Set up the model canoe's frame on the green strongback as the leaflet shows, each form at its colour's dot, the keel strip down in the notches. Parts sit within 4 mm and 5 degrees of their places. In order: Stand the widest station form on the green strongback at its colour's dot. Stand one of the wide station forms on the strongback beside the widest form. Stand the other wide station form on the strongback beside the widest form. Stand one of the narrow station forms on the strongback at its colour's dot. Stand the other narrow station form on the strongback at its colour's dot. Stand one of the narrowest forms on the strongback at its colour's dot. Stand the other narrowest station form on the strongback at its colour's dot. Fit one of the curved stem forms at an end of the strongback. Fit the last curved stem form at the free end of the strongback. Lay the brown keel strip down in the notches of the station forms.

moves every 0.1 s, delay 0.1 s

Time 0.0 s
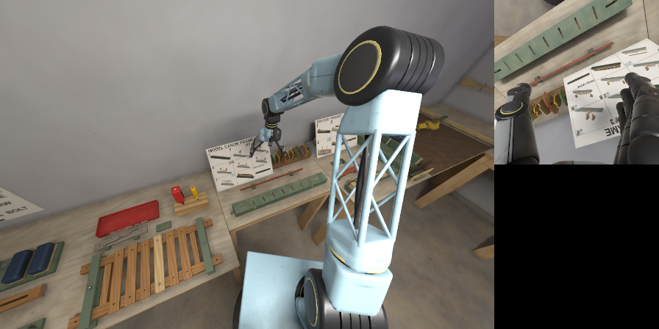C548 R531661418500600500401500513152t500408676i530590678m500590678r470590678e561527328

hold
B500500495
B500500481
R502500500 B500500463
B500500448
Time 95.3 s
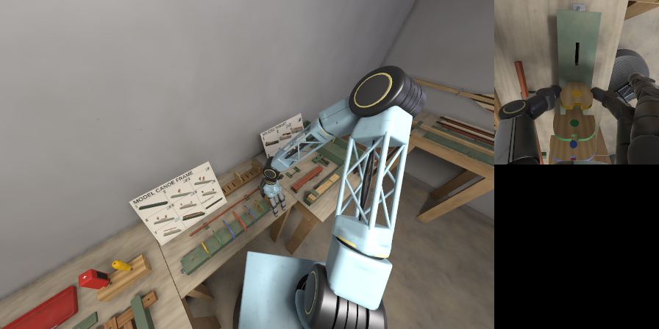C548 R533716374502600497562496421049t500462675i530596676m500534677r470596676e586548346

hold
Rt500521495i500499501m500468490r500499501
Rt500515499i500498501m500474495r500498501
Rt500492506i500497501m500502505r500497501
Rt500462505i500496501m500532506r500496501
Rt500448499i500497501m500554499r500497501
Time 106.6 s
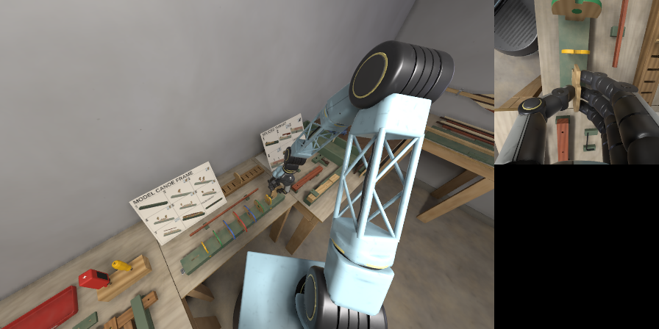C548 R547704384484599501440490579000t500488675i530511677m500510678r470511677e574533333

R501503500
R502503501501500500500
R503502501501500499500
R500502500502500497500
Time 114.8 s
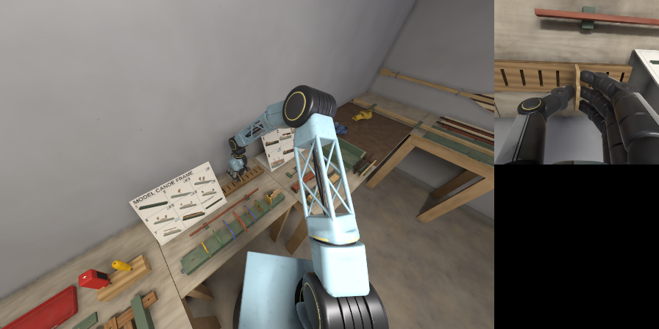C548 R487714417495600495422493438004t500484676i530512678m500512679r470512678e547563360

Rt500502499i500501500m500498499r500501500
Rt500511495i500496498m500494497r500497498
Rt500521491i500489496m500489496r500492496
Rt500526486i500486494m500485494r500487494
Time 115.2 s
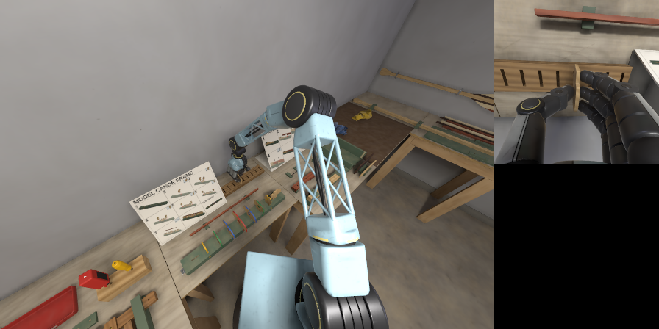C548 R487714417495600495422493438001t500487675i530511678m500511678r470511678e547563360

Rt500524487
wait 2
R500490500t500523488
R500480500
R500471500
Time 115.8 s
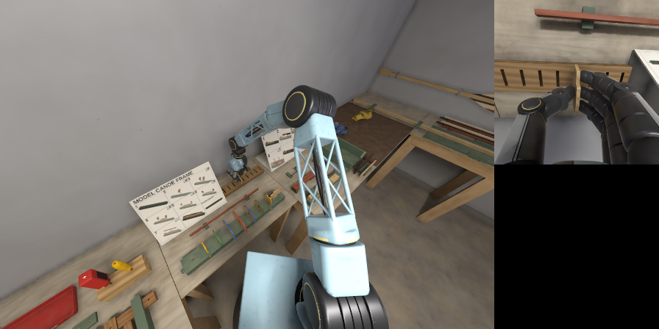C548 R487711416494600495422493438000t500488675i530511677m500511678r470511677e548561359

R501466500e502479486
R500457499500499500500e504474482
R498449496500498500500
R494450485500495499500
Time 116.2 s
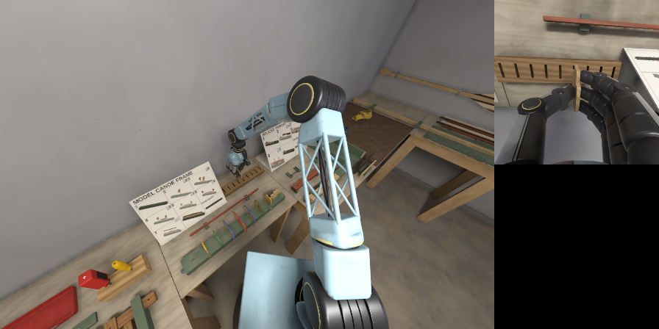C548 R487696416494600496422493438000t500488675i530511677m500511678r470511677e550551352

R489457473499490499500
R483473460499485498500
R481486453499482498500
R479496448499481497500
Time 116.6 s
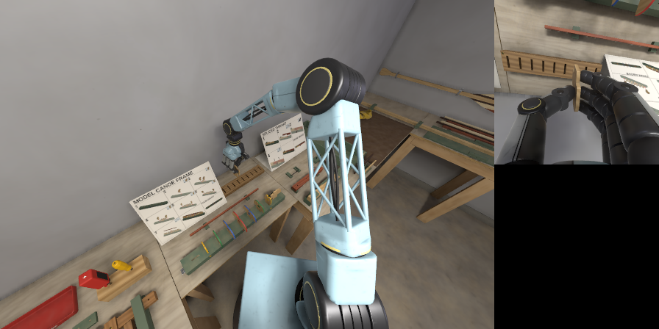C548 R482681404497600495433494426000t500488675i530511677m500511678r470511677e549540343

R478499447499481497500
R478500446499481498500
R479501447499480498500
R479500448499480498500
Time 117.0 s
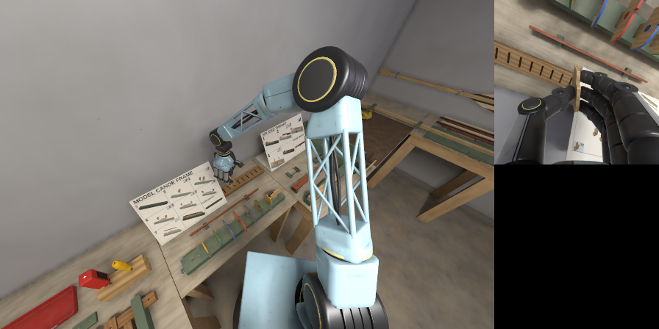C548 R474681382502600495455496411000t500488675i530511677m500511678r470511677e544535336

R479500448499481498500
R479500447499481498500
R480500447500481498500
R479500447500481497500
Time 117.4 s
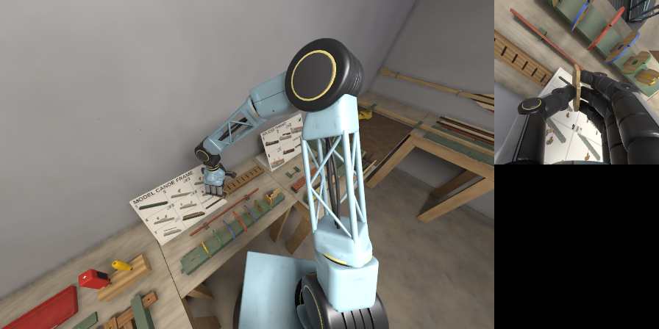C548 R466681364505600495478496403000t500488675i530511677m500511678r470511677e539532332

R478500447499481497500
R478500447499481498500
R480500447499481498500
R480500447499480498500
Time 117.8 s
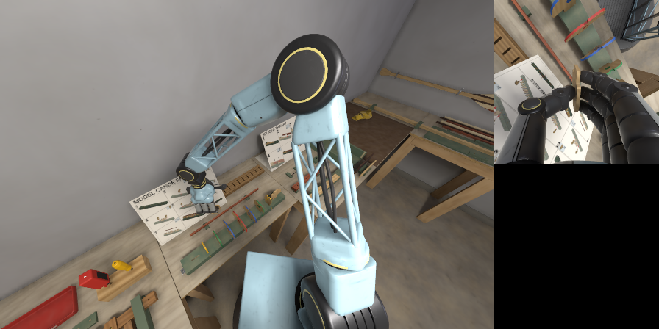C548 R457681339510599498508497400000t500488675i530511677m500511678r470511677e528530326

R479500447499480498500
R479501447499481498500
R479501447499481498500
R479502447499481498500
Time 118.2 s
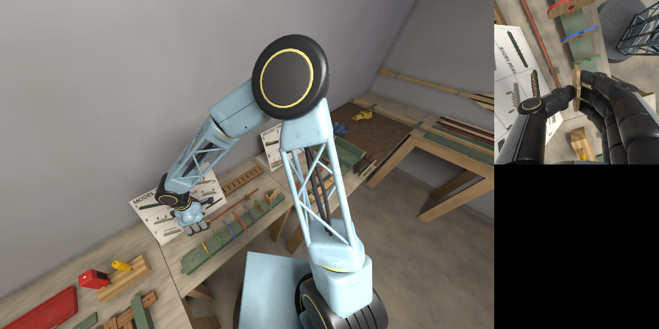C548 R448681318514599500535495406000t500488675i530511677m500511678r470511677e518530322

R480505450500482498500m500485493r500487494
R484516457499485498500
R487526466499488499500
R492534479499492500500
